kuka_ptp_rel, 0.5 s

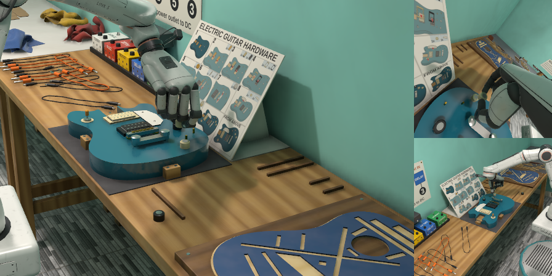R joints -27 18 98 -69 95 88, 586 104 901, 1 -7 -100, 23 -97 7, 8, tips 25 45 154, 26 86 156, 9 63 89, -15 61 79, -31 59 72. Torso joints 381. Base. Camera 3 -1236 1520, 40 82 -41, 90 -43 2

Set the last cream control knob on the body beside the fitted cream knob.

PTP_REL {A1 -1.05, A2 4.00, A3 -0.91, A4 0.83, A5 -6.14, A6 1.66}
GRIP(0.0)
